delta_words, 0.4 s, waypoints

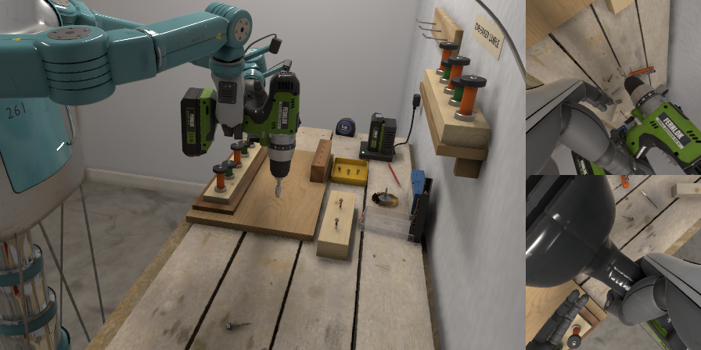R -41 334 914, 7 68 73, -11 73 -67, 0, tips 21 57 110, 21 45 88, 5 37 79. L -3 317 959, -1 -26 -96, 0 -96 26, 96, tips 15 12 123, 21 -106 124, 4 -106 125. Base. Camera 648, 1 44 90, 100 -3 0

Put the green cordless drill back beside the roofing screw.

R left 1 up 4 near 1 tipnear 1 tipright 1t508529474i499490490m500498490 L left 2 up 1 away 1 tipaway 0t500500500i500500500m500500500 B522419494
